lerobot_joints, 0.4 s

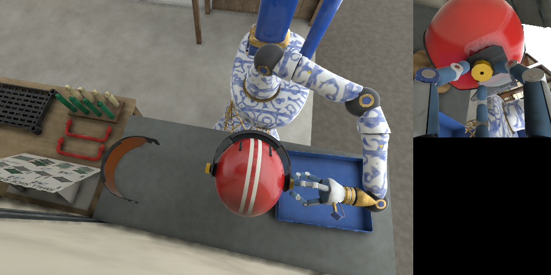R joints -73 86 -63 66 -11 101 172, 476 154 205, -1 -100 0, -85 1 53, 45, tips 0 -30 146, 26 16 147, -27 15 146. Torso joints 515. Base. Camera 664 -81 1012, -35 -11 -93, -20 98 -4
{"j1.pos": -73.0, "j2.pos": 85.7, "j3.pos": -62.5, "j4.pos": 66.2, "j5.pos": -11.2, "j6.pos": 100.8, "j7.pos": 171.6, "grip.pos": 32, "thumb_x.pos": 0.0, "thumb_y.pos": -30.1, "thumb_z.pos": 146.2, "index_x.pos": 26.2, "index_y.pos": 15.5, "index_z.pos": 147.0, "middle_x.pos": -26.7, "middle_y.pos": 15.3, "middle_z.pos": 146.5, "t1.pos": 515.0, "forward.pos": 0.0, "left.pos": 0.0, "turn_left.pos": 0.0}

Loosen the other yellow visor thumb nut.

{"j1.pos": -77.6, "j2.pos": 102.4, "j3.pos": -89.6, "j4.pos": 69.0, "j5.pos": 12.5, "j6.pos": 98.7, "j7.pos": 172.5, "grip.pos": 31, "thumb_x.pos": 0.0, "thumb_y.pos": -29.9, "thumb_z.pos": 145.9, "index_x.pos": 26.2, "index_y.pos": 15.2, "index_z.pos": 146.5, "middle_x.pos": -26.3, "middle_y.pos": 15.4, "middle_z.pos": 146.6, "t1.pos": 512.9, "forward.pos": -0.1, "left.pos": -0.1, "turn_left.pos": 0.0}
